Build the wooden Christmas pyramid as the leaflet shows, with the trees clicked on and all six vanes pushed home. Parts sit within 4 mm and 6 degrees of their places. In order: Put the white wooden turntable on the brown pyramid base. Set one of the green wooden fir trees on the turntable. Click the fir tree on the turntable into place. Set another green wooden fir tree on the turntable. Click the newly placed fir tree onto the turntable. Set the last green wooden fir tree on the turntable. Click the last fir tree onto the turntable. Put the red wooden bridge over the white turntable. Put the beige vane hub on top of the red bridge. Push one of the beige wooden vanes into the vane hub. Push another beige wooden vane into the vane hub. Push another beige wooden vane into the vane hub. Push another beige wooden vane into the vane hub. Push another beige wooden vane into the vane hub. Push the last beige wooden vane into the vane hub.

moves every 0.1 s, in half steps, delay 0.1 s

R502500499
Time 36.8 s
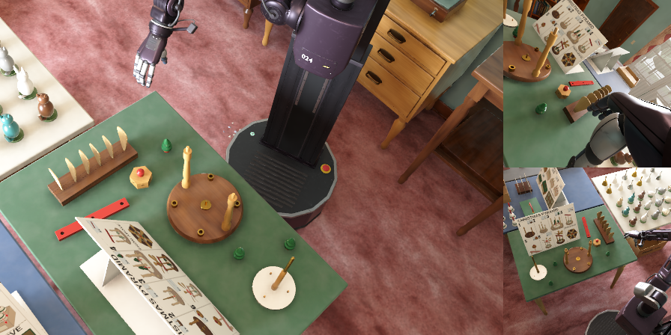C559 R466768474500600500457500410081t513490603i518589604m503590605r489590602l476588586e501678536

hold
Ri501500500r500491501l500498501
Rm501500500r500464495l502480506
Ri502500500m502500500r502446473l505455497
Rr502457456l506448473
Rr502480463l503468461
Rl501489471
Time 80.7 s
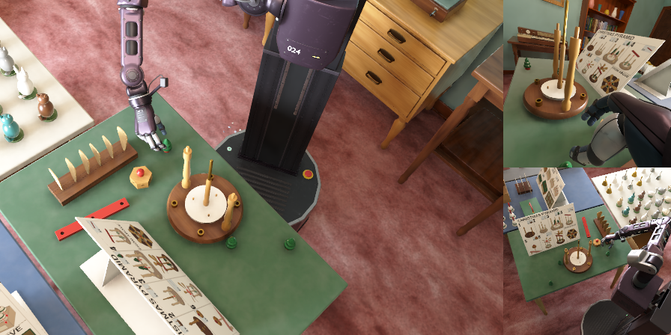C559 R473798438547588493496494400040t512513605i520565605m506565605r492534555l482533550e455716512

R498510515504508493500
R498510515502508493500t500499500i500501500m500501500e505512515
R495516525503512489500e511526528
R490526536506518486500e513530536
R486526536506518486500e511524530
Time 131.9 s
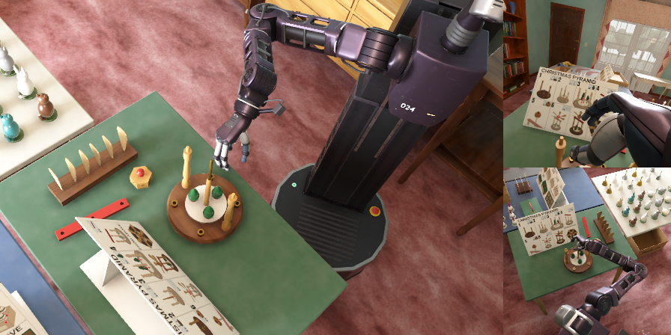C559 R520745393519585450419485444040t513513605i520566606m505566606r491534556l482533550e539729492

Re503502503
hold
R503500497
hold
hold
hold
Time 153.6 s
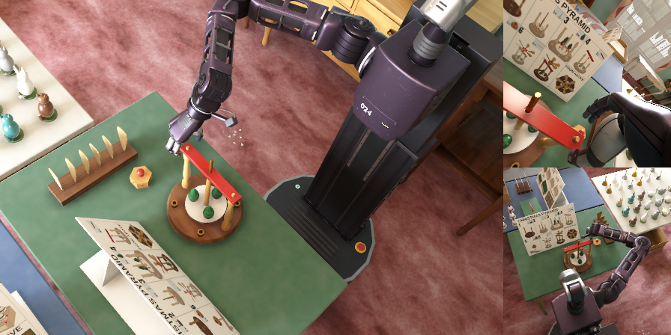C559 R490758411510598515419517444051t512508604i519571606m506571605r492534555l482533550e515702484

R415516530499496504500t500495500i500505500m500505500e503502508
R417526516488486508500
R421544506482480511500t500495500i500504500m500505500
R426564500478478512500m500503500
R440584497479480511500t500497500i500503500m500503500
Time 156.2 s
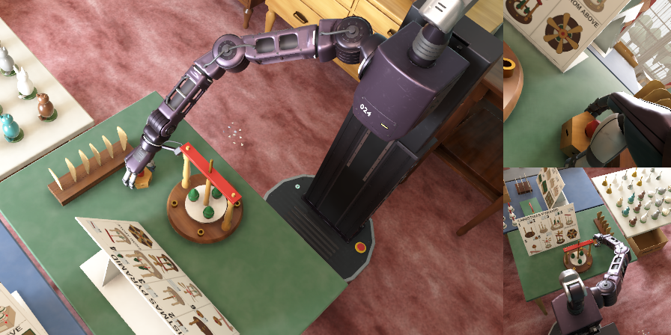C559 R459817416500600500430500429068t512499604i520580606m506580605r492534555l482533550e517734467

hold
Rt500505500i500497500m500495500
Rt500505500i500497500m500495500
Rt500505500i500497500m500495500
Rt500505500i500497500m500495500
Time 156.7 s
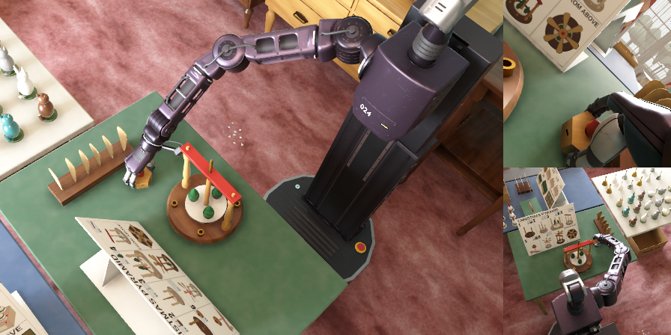C559 R459817416500600500430500429056t512506604i519575606m506573605r492534555l482533550e517734467

Rt500499500i500497500m500500499
Rt500499500i500497500
Ri500497500
Ri500497500
Rt500505500i500499500m500498500
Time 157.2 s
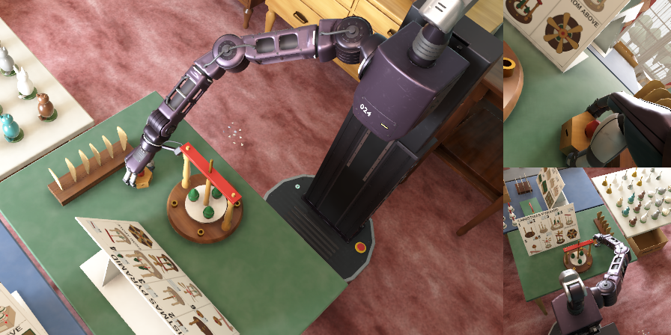C559 R459817416500600500430500429055t512505604i520572606m506573605r492534555l482533550e517734467

Rt501515499i500496500m500494500r500500498l500500499
Rt501523497i500491499m499490499l500500498
Rt501523497i499489499m499489498r500500497
R503494500t501524497i499487499m500487498l501500498
R509472505501498499500r500500498l501500498
R518446513503494497500t502524496m500487498r500500498
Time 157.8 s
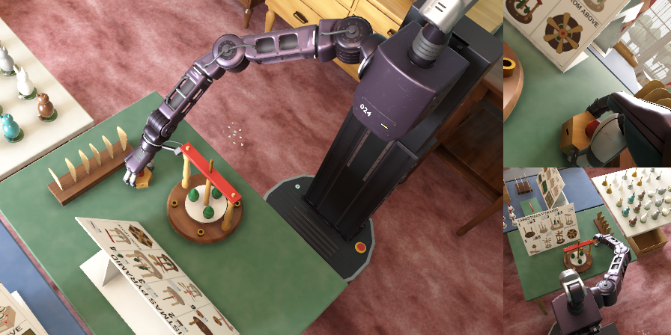C559 R459817416500600500430500429051t512508604i519571605m505571605r492534552l482533548e517734467

R537430534504488493500r500500498l500500498
R557428553507482487500e502436589
R568426565506478484500r500500498l500500498e511436594
R570428565508476483500e520444590
R572428564508476483500e527458585
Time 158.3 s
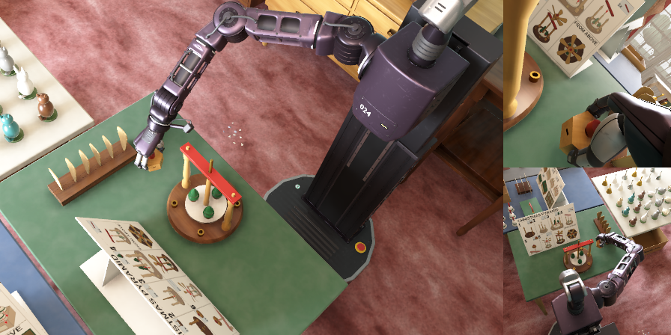C559 R468802426506600504438507422050t513508605i520571605m505571605r492534550l482533545e517720484

R570428562508476483500t501524496r499501498l500501499
R569428564506478481500
R570428562506476481500
R571424555508476483500
R571420544506476484500
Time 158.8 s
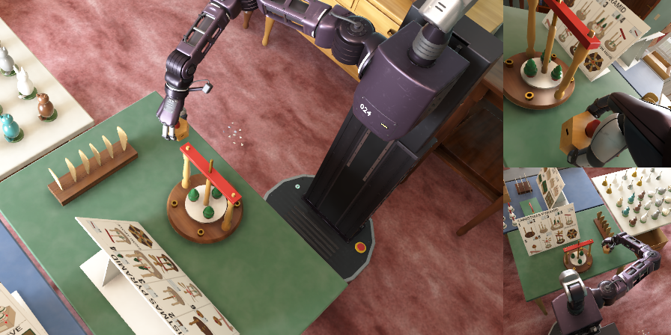C559 R486784442518597513457520412050t513508605i520571605m505571605r491535548l482534543e525711504

R570412524505478488500
R568408500501478493500
R557412468499482499500
R546418439496488502500
R532428415492494506500
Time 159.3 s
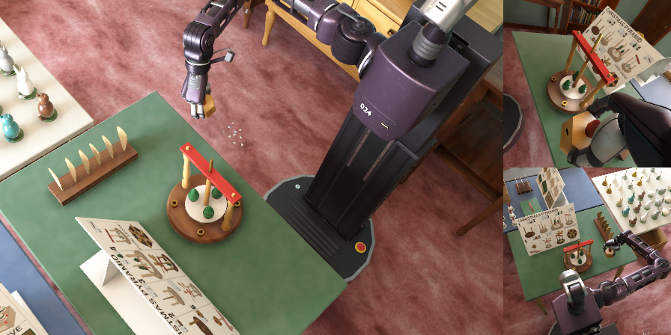C559 R502763446522596519475524406050t513508605i520571605m505571605r491535547l482534543e533707514

R520438402489498509500
R512446396488500513500
R510452392486502515500
R510454392486502515500e461486436
R509456394486502515500e462480429
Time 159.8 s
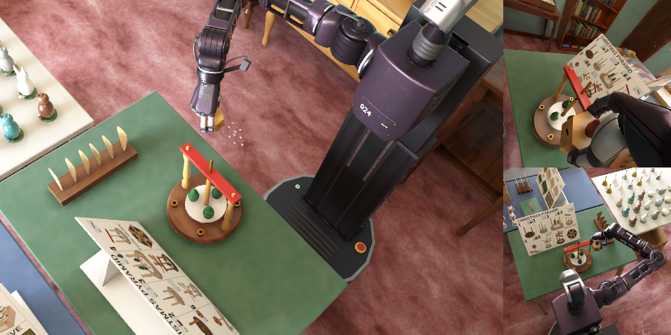C559 R507748423512599511475514404050t513508605i520571605m505571605r491535547l482534543e525705504

R507456392488504516500
R507464398489504515500
R507492425490502510500
R505524456493500507500
R504528484
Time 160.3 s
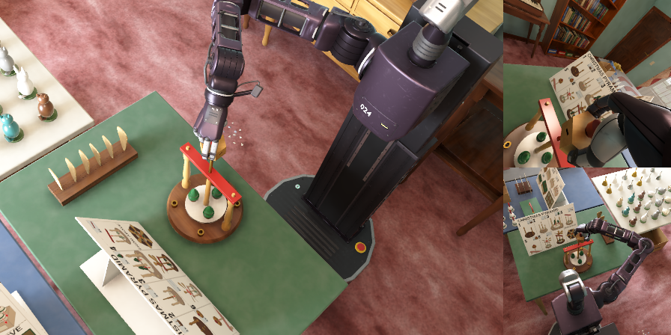C559 R508740397501600502472502404050t513508605i520571605m505571605r491535547l482534543e516702486

hold
hold
hold
hold
R503502500499500501500
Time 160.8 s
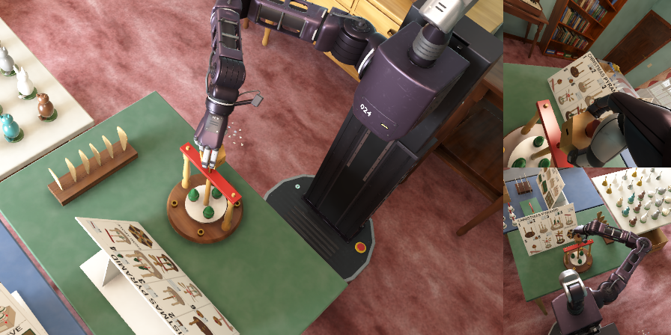C559 R508743395500600500472500404050t513508605i520571605m505571605r491535547l482534543e516703485

R504504498499498504500
R504506498
R504508498
R503508500
R503508500
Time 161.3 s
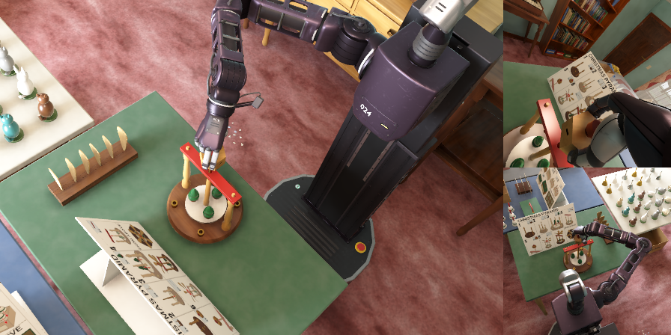C559 R508745395498600500473499404050t513508605i520571605m505571605r491535547l482534543e516703485

R501508499
R501510499
R503514500
R503516500
R503514500
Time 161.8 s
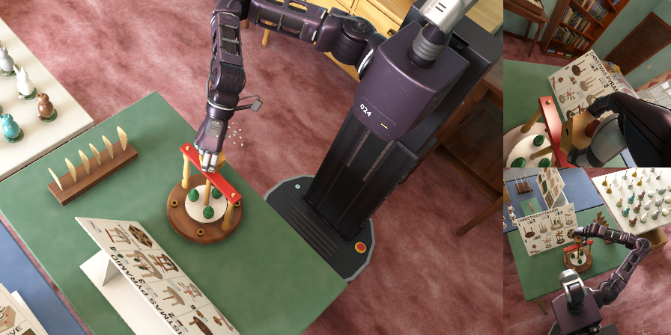C559 R508748395498600500473499404050t513508605i520571605m505571605r491535547l482534543e516705485

R503512500
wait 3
R501502499
hold
Rt500512499i500494500m500493499r500501500
Rt501500500i500500501m500499500r500500499
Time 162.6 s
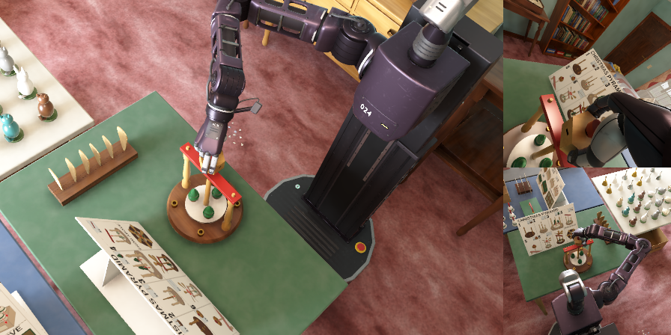C559 R508750395498600499473499404050t513508605i520571605m505571605r491535547l482534543e516705485

Rt500498500i500502500m500502500r500499500
Rt500496500i500504500m500504500r500499500
Rt500492500i500508499m500508500r500500501l500500501
Rr500500503l500498502
Rt500496500i500503500m500503500r500500506l500499504
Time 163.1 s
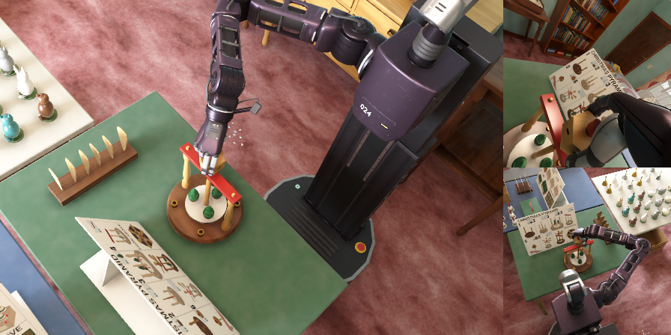C559 R508750395498600500473499404064t513501605i520578605m506577605r491534548l482534544e516706485

hold
R503482500t500501500i500499500r500499503
R503454500r500500502l501500501
R500438500499502501500t500503500m500498500r500500502l501500503
R494444500499504499500t500511501i500496501m500494500r500501500l500500501
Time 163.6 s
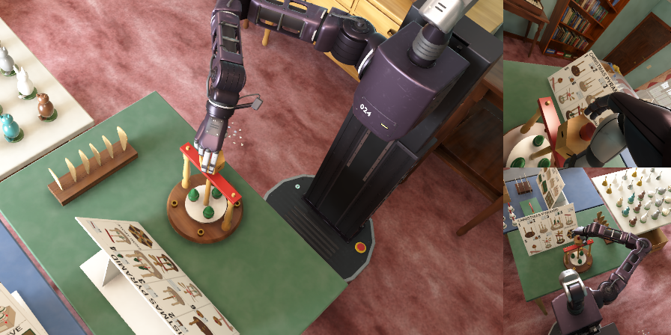C559 R508745395498600499473499404066t513500605i520579605m506579605r492534554l482533548e516704485

R490464502499508499500t500503500i500498500m500499500r500500501l500500502
R486486503499510499500t500506500i500496500m500497500l500500501
R485500505499510499500t500501499m500496500
R485508505497510497500i500496500
R486512506497510497500t500503500i500496500m500495500
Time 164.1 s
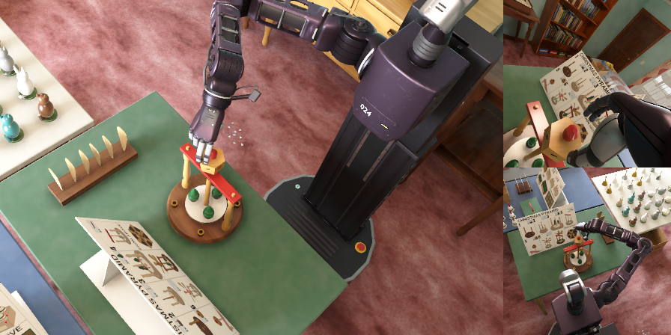C559 R504739396499600498466498406054t513507605i520574605m506573605r492534555l482533550e516702486

R486516506499510499500i500496500
R486516503499510499500t500505500i500496500m500495500
R486516503500510497500i500495500
R486516503500510497500t500504500i500495500m500495500
R485516505499510499500t500504500i500495500
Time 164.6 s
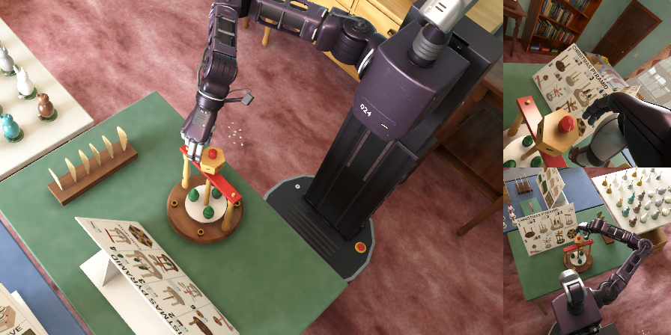C559 R500743398501600497458498409043t513512604i520568606m505567605r492534555l482533550e516704487

R485516505497510500500t500504500i500495500m500495500e503500506
R485516505499512499500t500504500i500495500
R486516503497512497500t500504500i500494500m500495500
R486516503497510497500t500504500m500496500
R486516506499510499500t500504500i500495500m500495500
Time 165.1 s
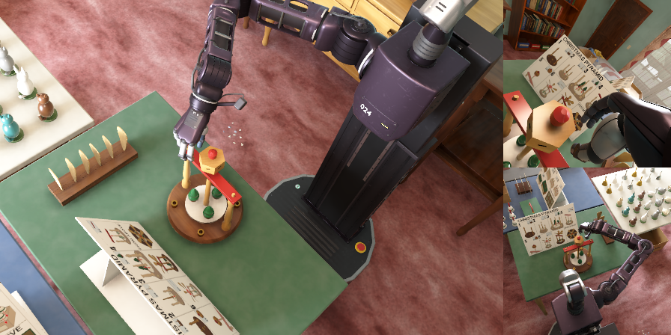C559 R496748399503600494449497414030t513518605i520560606m505560605r492534555l482533550e517705488

R486516506499510499500t500504500
R485516505499510499500t500504500i500495500m500495500
R486516503499510499500t500505500
R490514502499508499500t500501500i500499500m500499500
Rt500507498i500496499m500497499r500500499l500500499
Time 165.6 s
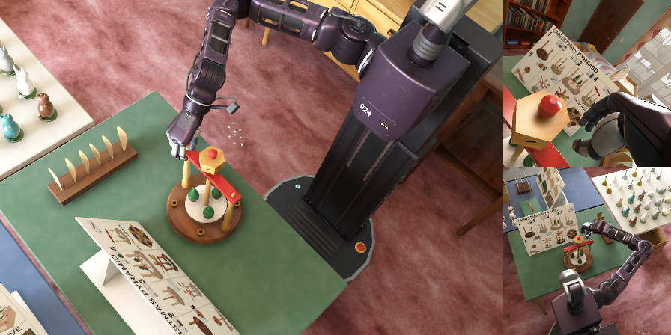C559 R492752400504600493442496419017t513524605i520553606m505553605r492534555l482533550e517706488

R500500500t500501500i500499500m500499500r500500501l501500500
Rt500506499i500496499m500497499r500500499l500500499
Rt501510497i499495498m500495498r500500498l500500498
Rt499499500i500501500m500501500r500500501l500500501
R503490500t499496501r500500501l500500501e499488501
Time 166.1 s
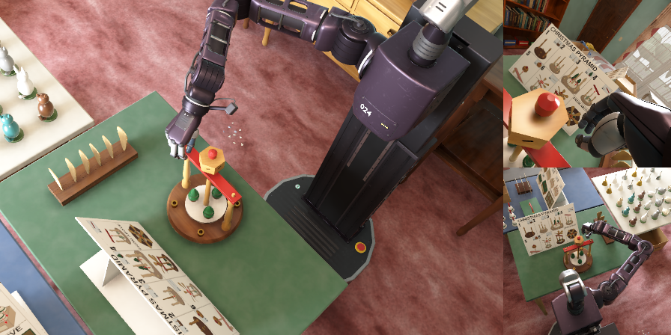C559 R491752400504600492441496419004t514532603i519548604m505549604r492534554l482533549e517707488

R503474500e501472501
R503456500m500501501e501458501
R504446498e500452500
R504440498e500448500
R503444497e500450500
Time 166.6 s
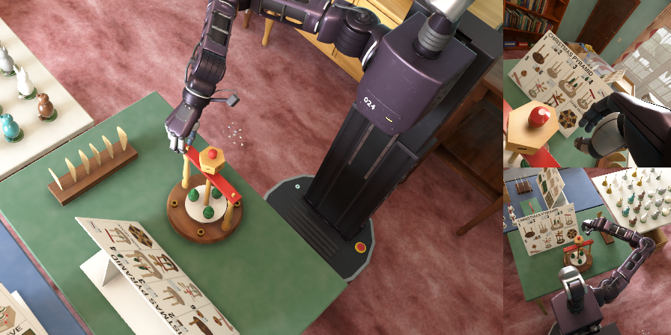C559 R491743400504600492441496419014t512526604i520552605m505553605r492534555l482533550e517699489

R501450499e501452501
R501462499e501458501
R503476500e501468501
hold
hold
